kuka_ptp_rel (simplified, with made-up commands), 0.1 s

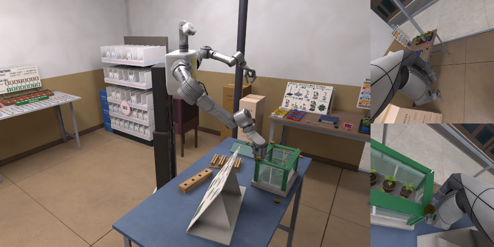R joints 42 82 -82 113 24 -59 113, 562 -497 183, 0 1 -100, 77 -64 0, 9, tips 16 32 134, 17 66 135, 7 47 76, -11 44 68. L joints 6 94 -14 133 53 -62 67, 522 456 385, 0 0 -100, -98 -19 0, 18, tips 16 -34 134, 26 -68 135, 7 -68 135, -11 -44 71. Torso joints 899. Base. Camera 441 -1721 851, -21 91 -37, 98 21 -2

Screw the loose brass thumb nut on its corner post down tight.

R: PTP_REL {A1 0.99, A2 -2.24, A3 1.00, A4 -0.71, A5 4.19, A6 -6.95, A7 5.85}
R: GRIP(0.0)
R: SET_middle({middle_x 0.1, middle_y 0.1, middle_z -1.7})
L: GRIP(17.8)
